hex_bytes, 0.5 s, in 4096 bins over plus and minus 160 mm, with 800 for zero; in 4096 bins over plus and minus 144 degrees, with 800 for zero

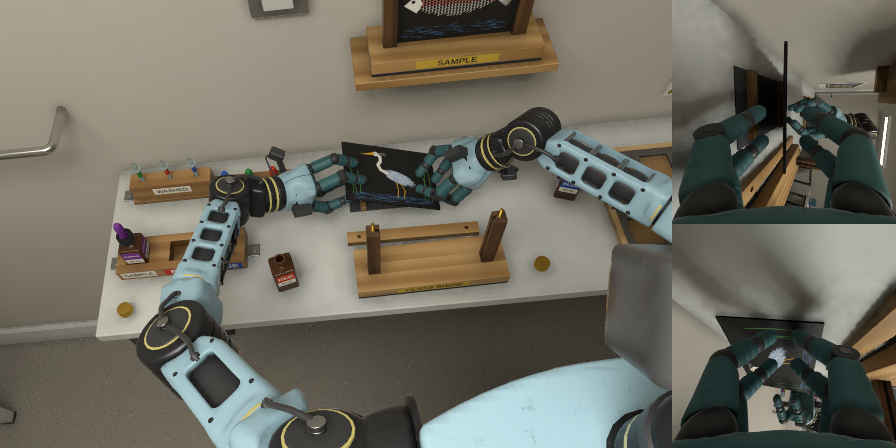R 109 859 591, -62 77 16, -5 17 -98, 14, tips 19 -15 131, 19 15 131, -19 15 131, -19 -15 131. L -32 834 585, 87 32 37, 34 -94 2, 36, tips 18 26 131, 19 -26 131, -19 -25 131, -19 26 131. Base. Camera 894, -6 86 51, 100 7 0

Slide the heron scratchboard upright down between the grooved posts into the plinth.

800800800800800800D838008008008008127F6800800800800800800800800800800800800D4180079E80080084A80080083D8008007B3800800800800
